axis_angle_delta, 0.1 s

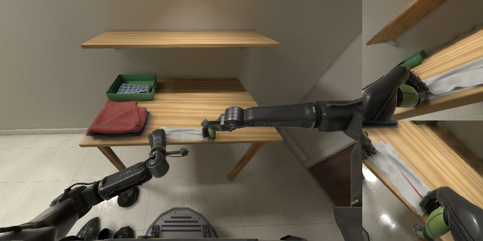R 464 -137 23, -21 6 -98, 95 27 -19, 42, tips 15 18 125, 21 75 125, 4 75 125, -13 76 122, -27 78 109. L 477 89 15, 54 -1 -84, -82 -25 -52, 0, tips 15 -46 124, 22 -57 127, 3 -51 127, -13 -49 122, -28 -49 110. Base. Head 0 46. Camera 101 -1 534, 70 0 -72, 0 -100 0

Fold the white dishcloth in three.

right position: -0.5 0.1 -0.1; rotation: -0.49 0.82 0.30 0.2; gripper: 4.2; thumb: 0.0 0.0 0.0; index: 0.0 0.0 0.0; ring: 0.0 0.0 0.0
left position: -0.9 0.0 -1.2; rotation: -0.07 1.00 0.06 1.5; thumb: 0.0 -0.5 -0.2; index: -0.1 1.0 -0.3; middle: 0.1 0.8 -0.3; ring: 0.0 0.1 -0.1; little: 0.1 0.0 0.0
